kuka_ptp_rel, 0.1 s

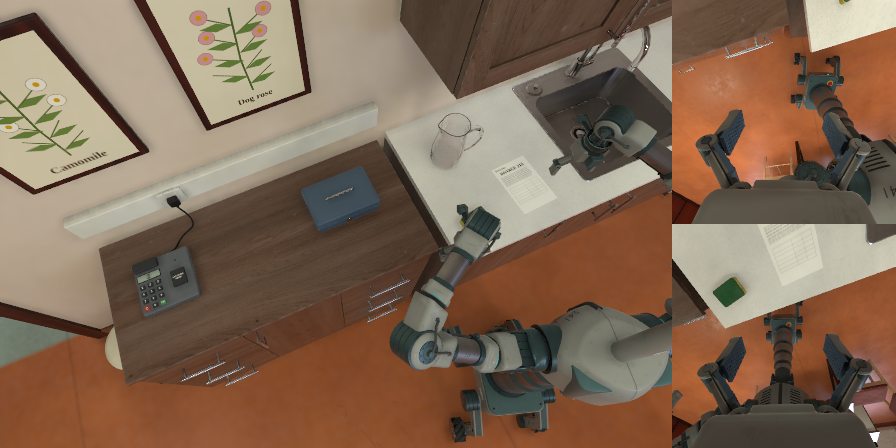R joints 145 3 -125 57 -33 98 -138, 513 -17 328, 0 0 -100, 0 -100 0, 96. L joints 5 123 33 119 -45 98 -138, 309 332 263, 0 0 -100, 0 -100 0, 96. Torso joints 303. Base. Camera -36 674 1373, 40 0 -92, -9 -99 -5

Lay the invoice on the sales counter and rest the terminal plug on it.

R: PTP_REL {A1 -0.06, A2 -0.34, A3 0.05, A4 -0.36, A5 0.04, A6 0.15, A7 0.07}
L: PTP_REL {A1 0.13, A2 -0.30, A3 -0.15, A4 -0.02, A5 -0.17, A6 0.16, A7 -0.12}
SET_base({forward 0.2, left -28.2, turn_left 1.32})
